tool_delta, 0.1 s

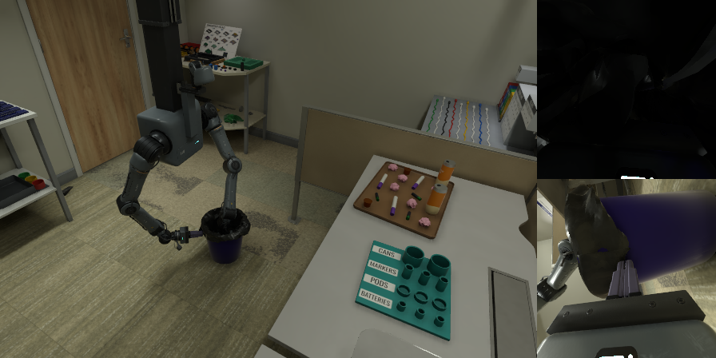R -353 1374 1432, 96 10 28, -10 100 -3, 2. L -202 1514 1458, 6 100 1, 98 -6 21, 75. Base. Camera 1581, 2 56 83, 100 -4 0

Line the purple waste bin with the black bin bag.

R500500501500500500499 L501499473503501500475 B500500500
